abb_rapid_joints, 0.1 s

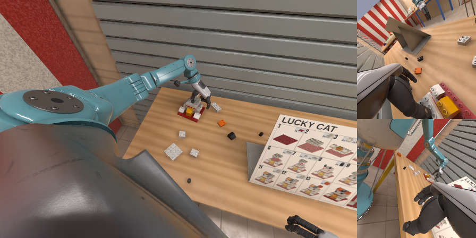R joints 3 57 -14 118 91 -62 -59, 342 -231 80, 3 17 -98, 17 97 17, 60, tips 15 10 125, 21 84 126, 4 85 125. L joints 56 40 -39 60 87 -78 -73, 556 318 83, 1 2 -100, -28 96 1, 49, tips 13 -2 124, 15 -89 126, 6 -44 74. Torso joints 300. Base. Head 45 52. Camera 122 52 588, 44 44 -79, 71 -71 0
T_ROB_R: MoveAbsJ [3.3,56.6,-13.7,118.0,91.1,-62.5,-59.0], vmax, fine, tool0;
T_ROB_R: g_MoveTo 59.6;
T_ROB_R: Set_thumb [15.1,9.5,124.6];
T_ROB_R: Set_index [21.2,83.7,125.6];
T_ROB_R: Set_middle [4.1,84.7,125.4];
T_ROB_L: MoveAbsJ [55.5,40.2,-38.7,59.5,87.5,-77.6,-72.7], vmax, fine, tool0;
T_ROB_L: g_MoveTo 49.4;
T_ROB_L: Set_thumb [13.5,-1.8,123.9];
T_ROB_L: Set_index [14.8,-88.8,125.6];
T_ROB_L: Set_middle [6.4,-43.7,73.9];
Set_torso [299.8];
Set_base [0.0,0.0,0.0];
Set_head [45.0,52.1];

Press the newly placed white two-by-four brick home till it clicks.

T_ROB_R: MoveAbsJ [4.0,56.4,-14.1,118.0,90.8,-62.8,-58.5], vmax, fine, tool0;
T_ROB_R: Set_thumb [14.7,9.4,124.6];
T_ROB_R: Set_index [21.1,83.8,125.7];
T_ROB_R: Set_middle [4.1,84.8,125.4];
T_ROB_L: MoveAbsJ [53.9,39.5,-38.2,57.2,88.4,-76.5,-75.5], vmax, fine, tool0;
T_ROB_L: g_MoveTo 35.3;
T_ROB_L: Set_thumb [15.2,-5.7,124.9];
T_ROB_L: Set_index [14.8,-89.0,125.5];
T_ROB_L: Set_middle [6.4,-43.3,73.7];
Set_torso [298.9];
